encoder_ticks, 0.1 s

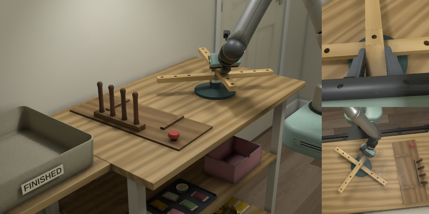R joints 16 29 45 135 78 -65 147, 499 22 119, 62 -52 -59, -65 -76 0, 32. Torso joints 496. Base. Camera -408 1398 687, 60 -68 -41, -75 -66 -2
2231,2373,2555,3589,2933,1305,3725,32,496,0,0,2048

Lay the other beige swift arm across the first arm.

2225,2385,2549,3590,2922,1297,3737,22,496,0,0,2048
